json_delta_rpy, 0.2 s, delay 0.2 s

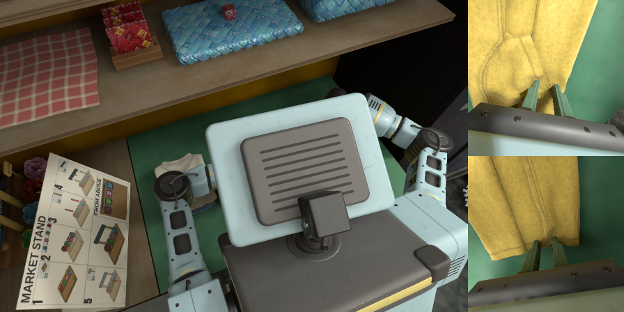R 539 -348 18, 1 -1 -100, 97 23 0, 22. L 393 -68 19, 0 0 -100, -97 -22 0, 26. Base. Camera 28 174 980, 50 -15 -86, -35 -94 -4

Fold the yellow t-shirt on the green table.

{"right": {"position": {"x": 0.2, "y": 0.2, "z": 9.5}, "rotation": {"roll": 0.0, "pitch": 0.0, "yaw": -1.5}, "grip": 0.36}, "left": {"position": {"x": -0.2, "y": 0.9, "z": 9.9}, "rotation": {"roll": 0.0, "pitch": 0.0, "yaw": 1.4}, "grip": 0.36}}
